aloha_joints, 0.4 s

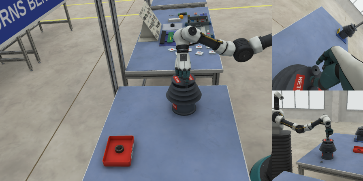R joints 64 24 58 51 -108 -61, 609 -342 227, 0 0 -100, 46 89 0, 22, tips 15 21 124, 15 73 126, 6 43 74, -10 40 66, -22 39 59. Torso joints 348. Base. Camera 1152 620 923, -22 -80 -56, -93 34 -12
[1.118, 0.411, 1.020, 0.886, -1.882, -1.057, 0.23, 0.015, 0.021, 0.124, 0.015, 0.073, 0.126, 0.006, 0.043, 0.074, -0.010, 0.040, 0.066, -0.022, 0.039, 0.059, 0.348, 0.000, 0.000, 0.000]

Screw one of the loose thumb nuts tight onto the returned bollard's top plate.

[1.116, 0.412, 1.023, 0.888, -1.882, -1.057, 0.15, 0.015, 0.026, 0.124, 0.015, 0.066, 0.126, 0.006, 0.043, 0.074, -0.010, 0.040, 0.066, -0.021, 0.039, 0.059, 0.348, 0.000, 0.000, 0.000]
